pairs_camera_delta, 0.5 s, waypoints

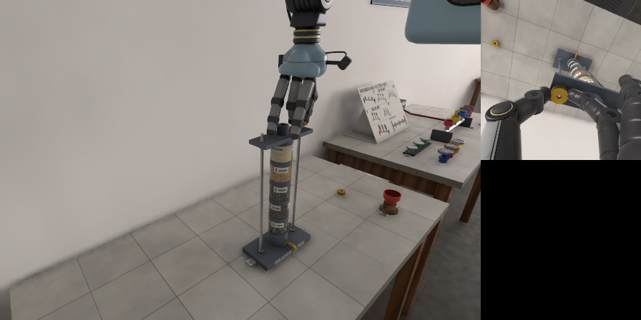R 152 -104 684, 2 91 42, -56 35 -75, 24, tips 0 -27 175, 30 100 175, 0 19 177, -30 98 176. Base. Camera 568, -2 -91 -42

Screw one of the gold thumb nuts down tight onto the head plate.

position x=-1 y=-1 z=+0 rotation rx=+1.2 ry=+45.3 rz=+20.8 grip=-15 thumb thumb_x=+0 thumb_y=+12 thumb_z=-4 index index_x=+0 index_y=+0 index_z=+0 middle middle_x=+0 middle_y=-20 middle_z=-9 ring ring_x=+0 ring_y=-2 ring_z=+0 | base forward=+0 left=+0 turn_left=+0.0
